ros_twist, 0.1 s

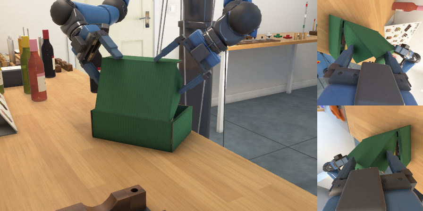R 639 9 195, 14 75 -64, -11 -64 -77, 94. L 618 189 193, 19 -75 -63, 15 -61 78, 94. Base. Camera 1380 519 371, -86 -41 -30, -43 90 0

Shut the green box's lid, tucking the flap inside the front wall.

right_twist: {linear: {x: -0.079, y: 0.001, z: -0.026}, angular: {x: 0.00, y: 0.00, z: 0.00}}
right_gripper: {position: 0.094}
left_twist: {linear: {x: -0.067, y: -0.008, z: -0.037}, angular: {x: 0.00, y: 0.00, z: 0.00}}
left_gripper: {position: 0.094}
cmd_vel: {linear: {x: 0.000, y: 0.000}, angular: {z: 0.00}}
